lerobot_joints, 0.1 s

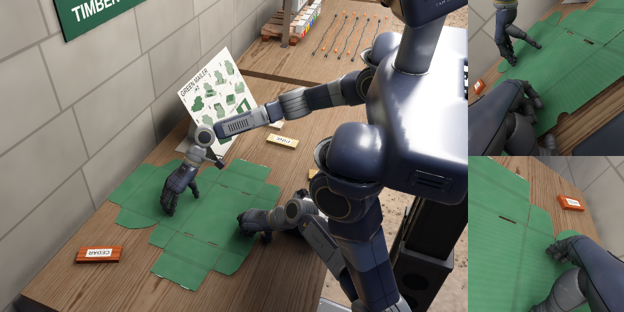R joints 14 56 -80 49 86 -45 -48, 569 13 866, 1 2 -100, 36 93 2, 95, tips 15 -7 124, 21 103 125, 3 102 125, -12 102 122, -28 101 104. L joints -14 -23 -29 107 -42 -52 48, 318 26 850, 14 -1 -99, -99 10 -14, 26, tips 17 -19 106, 16 -76 108, 6 -44 74, -10 -40 66, -21 -39 60. Torso joints 686. Base. Camera 50 733 1767, 33 -70 -63, -91 -42 -1
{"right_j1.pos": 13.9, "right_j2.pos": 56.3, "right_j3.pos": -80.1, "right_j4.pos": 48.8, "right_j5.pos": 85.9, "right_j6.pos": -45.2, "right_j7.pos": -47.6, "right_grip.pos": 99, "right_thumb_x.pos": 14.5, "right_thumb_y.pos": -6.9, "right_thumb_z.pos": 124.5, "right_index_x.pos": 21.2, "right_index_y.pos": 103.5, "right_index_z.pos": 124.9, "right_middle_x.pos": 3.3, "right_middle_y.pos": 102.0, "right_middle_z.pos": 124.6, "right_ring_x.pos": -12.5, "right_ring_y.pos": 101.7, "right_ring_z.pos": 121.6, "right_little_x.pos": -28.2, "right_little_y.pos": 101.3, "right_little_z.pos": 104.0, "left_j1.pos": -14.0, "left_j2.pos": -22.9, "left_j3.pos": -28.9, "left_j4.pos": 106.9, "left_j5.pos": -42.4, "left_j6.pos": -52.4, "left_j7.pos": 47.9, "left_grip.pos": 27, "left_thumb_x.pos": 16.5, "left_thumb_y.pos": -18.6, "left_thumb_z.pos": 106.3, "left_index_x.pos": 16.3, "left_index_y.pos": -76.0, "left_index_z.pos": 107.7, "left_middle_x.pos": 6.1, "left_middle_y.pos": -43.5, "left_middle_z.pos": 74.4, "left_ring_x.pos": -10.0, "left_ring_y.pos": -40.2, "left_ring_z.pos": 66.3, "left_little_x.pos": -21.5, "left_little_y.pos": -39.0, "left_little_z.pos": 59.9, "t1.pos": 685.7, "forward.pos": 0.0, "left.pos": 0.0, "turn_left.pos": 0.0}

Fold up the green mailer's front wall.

{"right_j1.pos": 13.8, "right_j2.pos": 54.7, "right_j3.pos": -79.4, "right_j4.pos": 47.2, "right_j5.pos": 87.2, "right_j6.pos": -44.7, "right_j7.pos": -51.1, "right_grip.pos": 83, "right_thumb_x.pos": 14.4, "right_thumb_y.pos": -1.7, "right_thumb_z.pos": 125.7, "right_index_x.pos": 21.2, "right_index_y.pos": 101.7, "right_index_z.pos": 125.2, "right_middle_x.pos": 3.8, "right_middle_y.pos": 101.5, "right_middle_z.pos": 125.3, "right_ring_x.pos": -12.5, "right_ring_y.pos": 101.7, "right_ring_z.pos": 121.6, "right_little_x.pos": -28.1, "right_little_y.pos": 101.4, "right_little_z.pos": 104.2, "left_j1.pos": -13.8, "left_j2.pos": -21.8, "left_j3.pos": -28.2, "left_j4.pos": 106.1, "left_j5.pos": -41.3, "left_j6.pos": -52.1, "left_j7.pos": 47.0, "left_grip.pos": 29, "left_thumb_x.pos": 16.5, "left_thumb_y.pos": -15.6, "left_thumb_z.pos": 106.3, "left_index_x.pos": 16.3, "left_index_y.pos": -76.0, "left_index_z.pos": 107.8, "left_middle_x.pos": 6.1, "left_middle_y.pos": -43.2, "left_middle_z.pos": 74.6, "left_ring_x.pos": -10.0, "left_ring_y.pos": -40.3, "left_ring_z.pos": 66.6, "left_little_x.pos": -21.2, "left_little_y.pos": -39.4, "left_little_z.pos": 59.8, "t1.pos": 684.3, "forward.pos": 0.1, "left.pos": -0.1, "turn_left.pos": 0.0}
